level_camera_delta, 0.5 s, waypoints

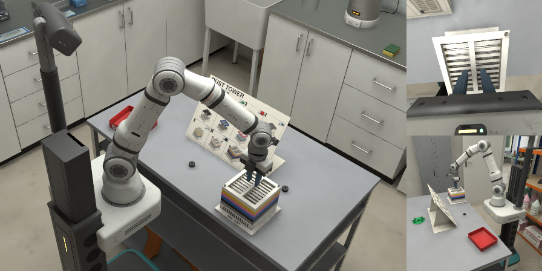R 253 1266 1244, 1 100 0, 73 -1 -68, 26. Base. Camera 2283, 4 65 76, 100 -6 0

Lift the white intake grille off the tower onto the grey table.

R499529500500500501500 B500500500
